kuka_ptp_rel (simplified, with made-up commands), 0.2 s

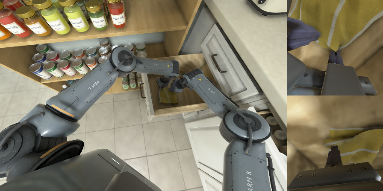R joints 84 1 -119 50 -49 21 31, 603 10 478, 3 27 -96, -88 -45 -15, 0. L joints 87 2 -124 56 -61 10 21, 592 96 466, 6 9 -99, -80 60 1, 4. Torso joints 316. Base. Head 31 69. Camera 208 29 1183, 31 19 -93, 52 -85 0

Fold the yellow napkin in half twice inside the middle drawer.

R: PTP_REL {A1 -0.08, A2 -0.48, A3 -0.87, A4 -1.00, A5 -0.12, A6 -0.20, A7 -0.55}
R: GRIP(0.5)
L: GRIP(7.1)
